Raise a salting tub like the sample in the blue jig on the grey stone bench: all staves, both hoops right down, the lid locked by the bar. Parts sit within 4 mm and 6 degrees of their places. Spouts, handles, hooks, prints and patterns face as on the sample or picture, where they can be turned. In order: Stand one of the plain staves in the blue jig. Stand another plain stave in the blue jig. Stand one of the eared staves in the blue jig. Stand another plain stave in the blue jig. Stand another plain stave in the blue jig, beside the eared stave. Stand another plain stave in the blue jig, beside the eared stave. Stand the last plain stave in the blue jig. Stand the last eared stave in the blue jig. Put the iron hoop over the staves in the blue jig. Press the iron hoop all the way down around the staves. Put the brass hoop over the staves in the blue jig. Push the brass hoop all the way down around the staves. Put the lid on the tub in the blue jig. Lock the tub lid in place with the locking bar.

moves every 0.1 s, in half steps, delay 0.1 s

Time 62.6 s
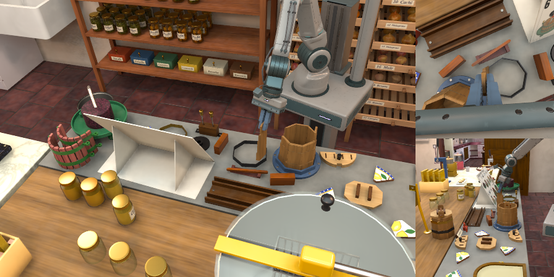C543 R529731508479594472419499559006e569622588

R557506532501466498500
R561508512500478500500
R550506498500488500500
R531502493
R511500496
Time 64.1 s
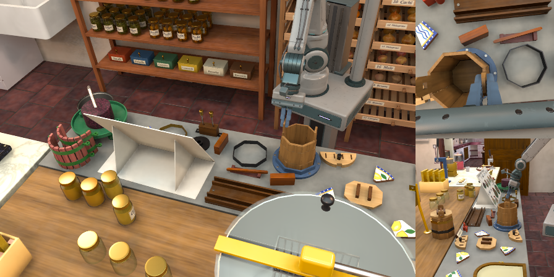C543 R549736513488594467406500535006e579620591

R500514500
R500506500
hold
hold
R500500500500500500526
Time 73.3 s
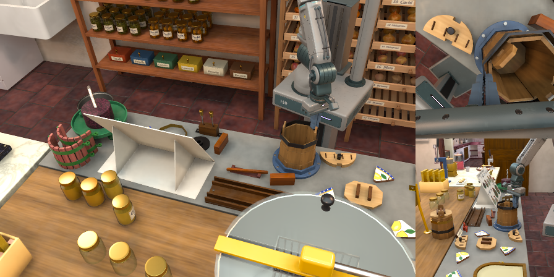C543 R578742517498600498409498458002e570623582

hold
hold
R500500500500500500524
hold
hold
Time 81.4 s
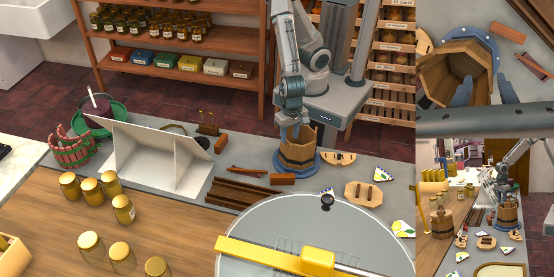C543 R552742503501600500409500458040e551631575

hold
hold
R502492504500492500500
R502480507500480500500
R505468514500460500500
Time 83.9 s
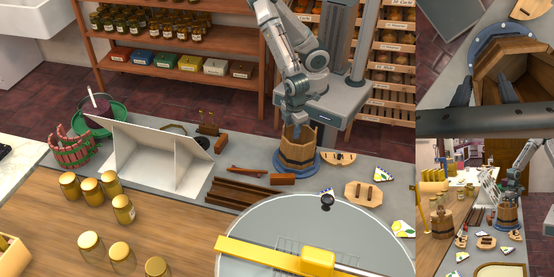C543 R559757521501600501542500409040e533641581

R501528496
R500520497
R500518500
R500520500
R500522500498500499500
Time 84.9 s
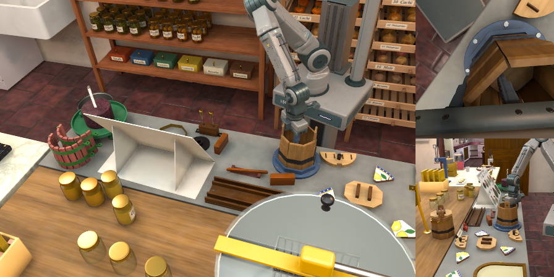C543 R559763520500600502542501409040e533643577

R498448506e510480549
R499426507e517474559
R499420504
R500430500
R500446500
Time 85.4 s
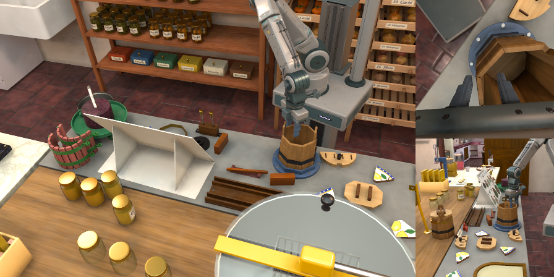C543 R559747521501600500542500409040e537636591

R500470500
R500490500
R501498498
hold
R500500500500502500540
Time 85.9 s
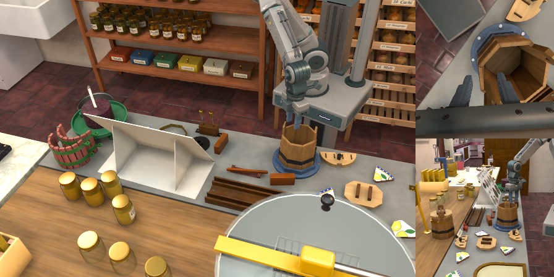C543 R559741521501600500542500409040e539635593

R501496498500512500540
R501490498500526500540
R502482497500546500524
R505476497500562500500
R505472497500570500500
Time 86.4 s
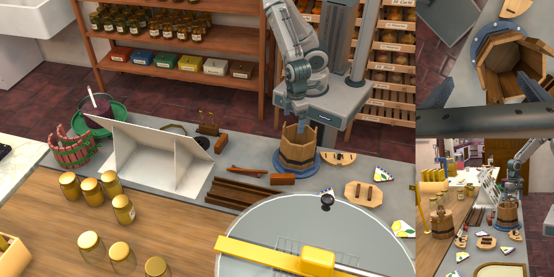C543 R559738521501600500517500401105e546631593

R505472497500570500500
R505472497500570500500
R505474497500570500500
R505478497500570500500
R505482497498570499500
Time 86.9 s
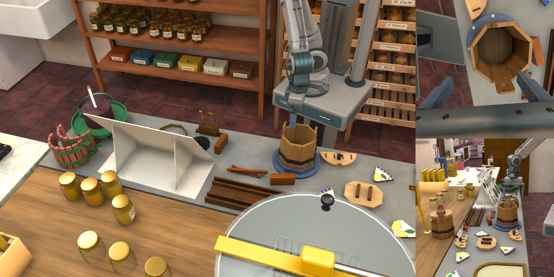C543 R560731520501600500458500409105e560624594

R505490497498568499500
R505496497500568500500
R504498495500568500500
R504500495500568500500
R504500498500568500500
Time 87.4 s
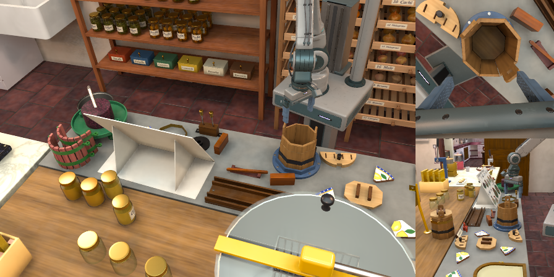C543 R562729518501600499408500460105e576620591

R505500497500568500500
R505500497500568500500
R505500497498568499500
R504500498498570499500
R504500498500570500500
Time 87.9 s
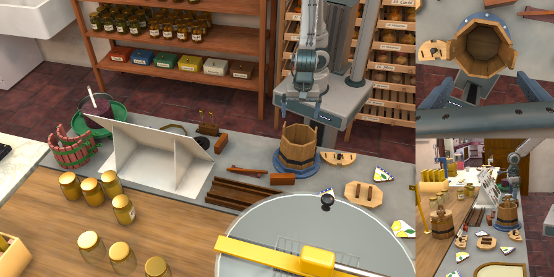C543 R563729518500600499403501524105e580620589

R505500497500568500500
R505502497500568500500
R505502497500568500500
R505500497500568500500
R505500497498568499500
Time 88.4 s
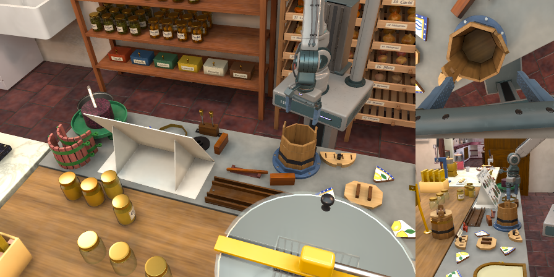C543 R565729517500600500438500578105e581620588

R504504498498568499500
R504508498500568500500
R505510497500568500500
R505512497500568500500
R505512497500568497500
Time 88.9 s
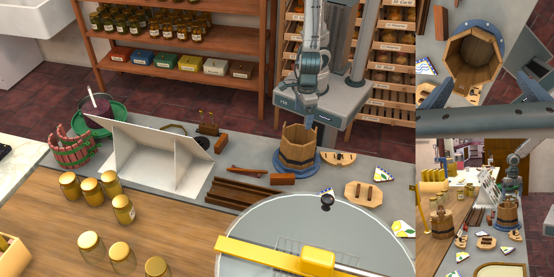C543 R566731516499600500497500600105e580620586

R505512497500570497500
R505514497500570500500
R505514497500570500500
R505514497500570500500
R505516497500566500500
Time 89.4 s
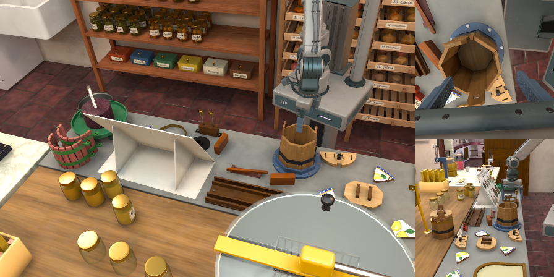C543 R568735515500600501559499581105e578621583

R507518495498558499500e484504488
R508518493498538499500
R507520495500518500500
R505534497500506500500
R503548500
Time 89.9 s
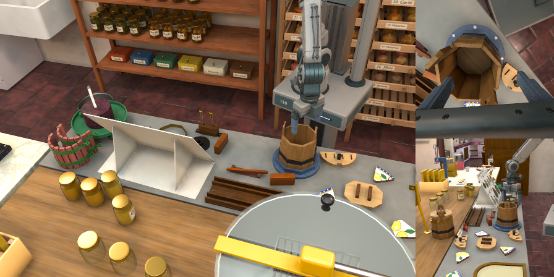C543 R569740514501600500585499553105e573623579

R500556500
R498554499
R492534497
R488512493
R482504491
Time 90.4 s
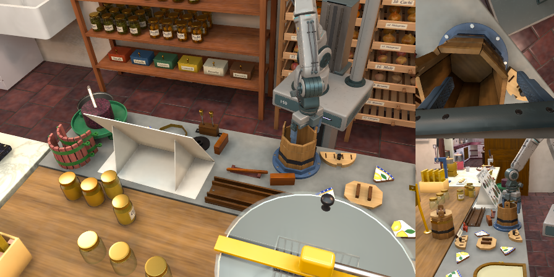C543 R569752513501600501585499553105e566627571

R481506488
R487516490
R494526495
R496534499
R497538498
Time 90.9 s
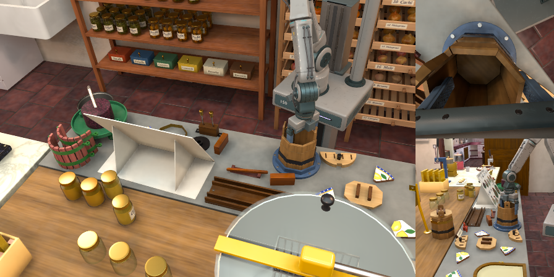C543 R566756511501600501585499553104e563629567

R497534498
R495526496
R494520498
R492518497e500508484
R491520495e502508484
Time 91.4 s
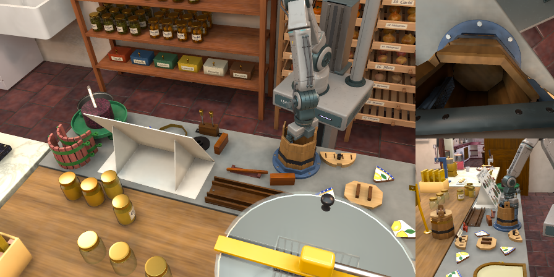C543 R566763511501600501584499554104e562632561

R491518495e505506487
R492512497e509502492
R496500499e514496501
R497476500
R500454503
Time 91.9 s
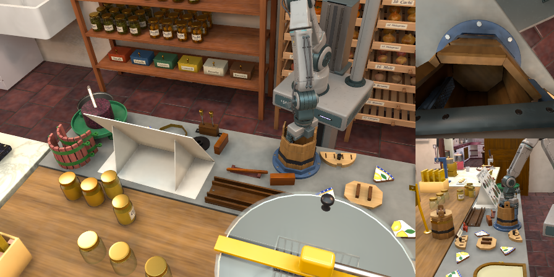C543 R566763511501600501584498554104e564631563

R503462502
hold
R500498497
hold
R500492500
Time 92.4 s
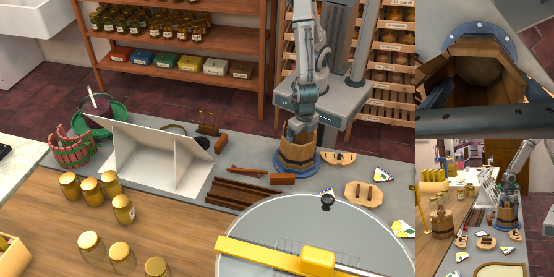C543 R566757511501600501585499553105e567628566

R503464502
R505432504
R507428508
R508444506
R504470501
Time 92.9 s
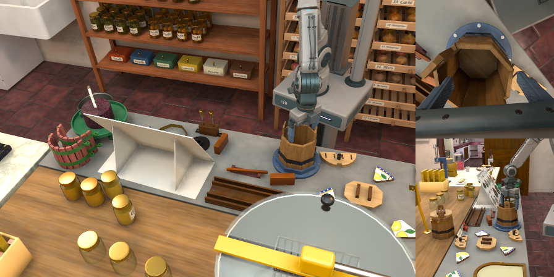C543 R567744512501600500585499553105e575623577

hold
R499500502
hold
R499498502500500500460
R494484501500500500460
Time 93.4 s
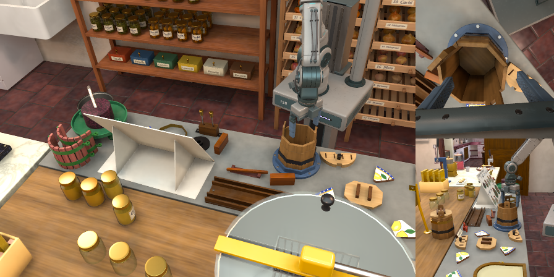C543 R567741512501600500585499553105e576623577

R486466505500500500460
R473446515500502500460
R458438521500502500466
R436456526
R419484536
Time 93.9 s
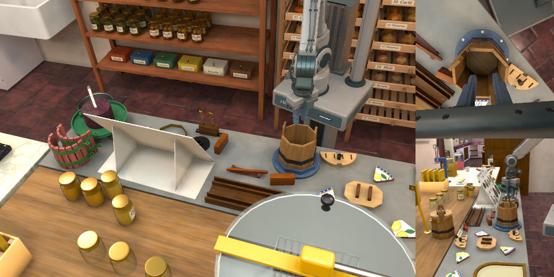C543 R560729516501600500585499553026e582620586

R408506540500502500500
R407516541
R407522541502502501500
R405524540e451508497
R405524540502502501500e446510501
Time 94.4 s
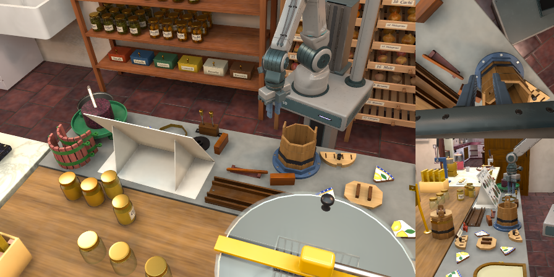C543 R535732526501600500586499551026e573621586

R404524542499502502500
R404524542499502502500
R407524541
R404522542502502501500
R404522542
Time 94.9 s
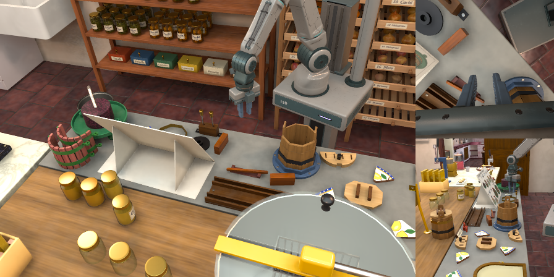C543 R509739538501600500587499550026e558626586

R406524543500502500500
R406524543499502502500
R404524542499504502500e436532514
R404524542e435536515
R404524542e438540515
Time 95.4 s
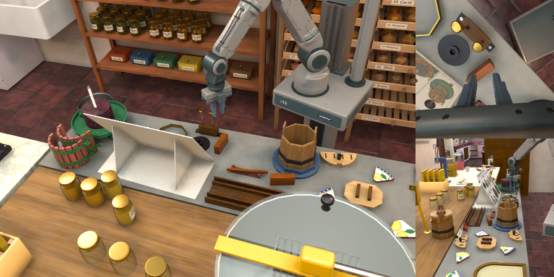C543 R483745549501600500588499548026e540634588

R407524541502502501500e439542513
R409526538
R413534536499502502500
R427552532
R443564527
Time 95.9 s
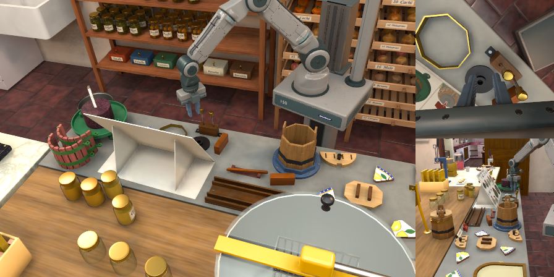C543 R458754560501600500588499547026e524648591

R458566518
R467560513
R478544508
R486528505
R493514502
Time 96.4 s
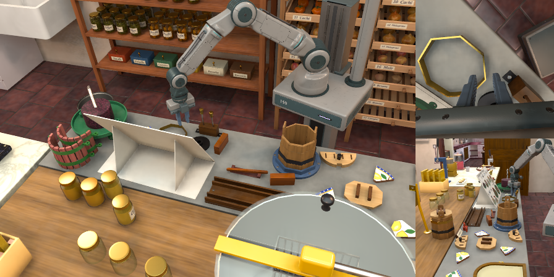C543 R449769564500600500588500547026e515658591

hold
hold
R503498500500502500500
hold
R500500500
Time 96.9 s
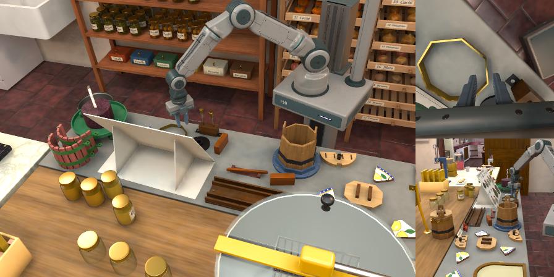C543 R448770565500600500589500546026e515659591

R500502500
R500514500
R502526501
R503534502e489518501
R503536502503498500500e489518501
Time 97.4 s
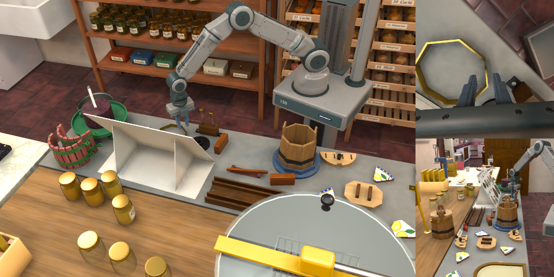C543 R448775565500600500589500546026e513661591

R503524502
R500510500500500500500
hold
hold
R500498500500500500474
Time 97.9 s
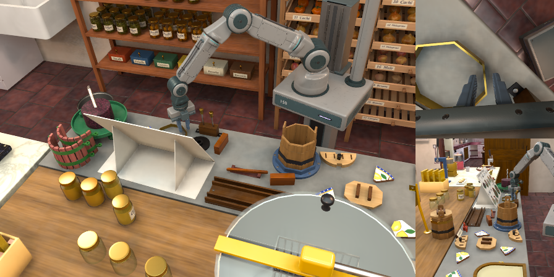C543 R449779565501600501589499546026e512663591

hold
hold
hold
R501498498
R504486498
R505470497
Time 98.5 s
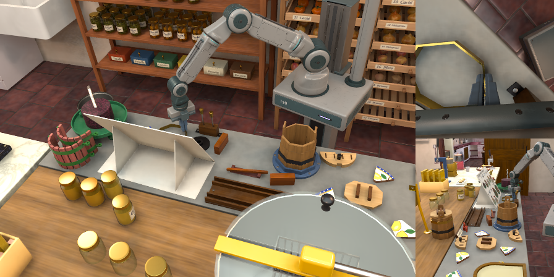C543 R449778565501600501589499546002e512662591

R516442490499496502500
R528420484499494502500
R536406477499494502500
R541408474500492500500
R549420470500490500500
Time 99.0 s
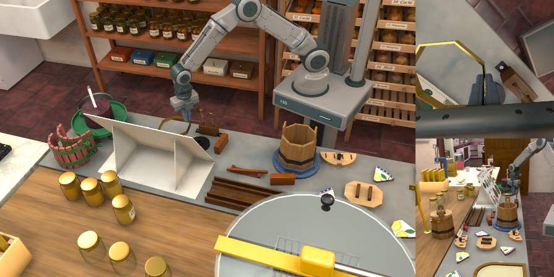C543 R456757560501600501586499551002e523649590

R560434463499488502500e552450498
R570450456499486502500e551456497
R579464450500484500500e551460489
R585470447500484500500e551462487
R586470445499484502500e553466488
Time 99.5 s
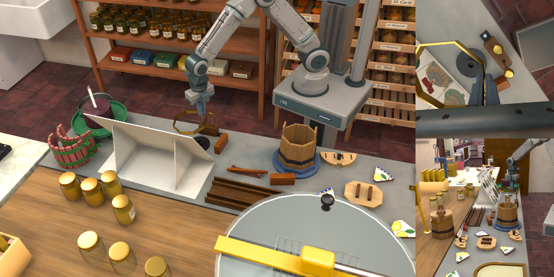C543 R476745548501600501578499562002e537636588

R585470447499484502500
R585472447500484500500
R585472447500484500500
R585472450497482500500
R589470461497482500500
